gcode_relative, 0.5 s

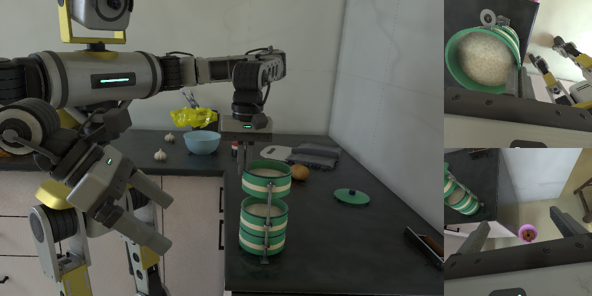R 492 -174 238, 51 57 -65, 74 -67 0, 110. L 402 139 201, 0 0 -100, -76 -65 0, 4. Base. Camera 819 -436 478, -61 73 -31, 76 65 3

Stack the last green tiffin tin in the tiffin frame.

T2 G91 G1 X0.1 Y0.0 Z-7.0 A0.0 B-0.2 C0.0 S0.0
